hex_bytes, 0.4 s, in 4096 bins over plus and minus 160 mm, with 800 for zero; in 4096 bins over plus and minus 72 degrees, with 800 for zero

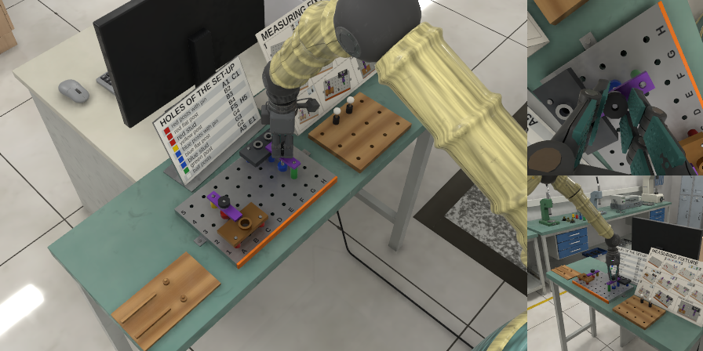R 17 1106 944, 0 100 0, -4 0 -100, 25. Camera 1212, -2 79 61, 100 3 0

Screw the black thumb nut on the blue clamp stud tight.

7FB8008008057F880AA53
